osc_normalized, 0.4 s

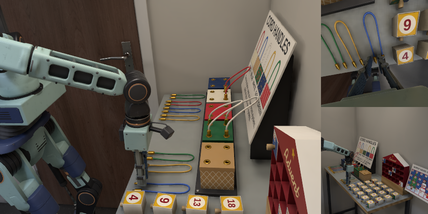R 493 -192 34, -7 0 -100, 7 -100 0, 20. Base. Camera 725 -816 584, -22 86 -45, 98 19 -11

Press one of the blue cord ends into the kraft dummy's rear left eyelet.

[0.003, -0.001, -0.081, 0.000, 0.000, 0.000, 0.70, 0.000, 0.000, 0.000]
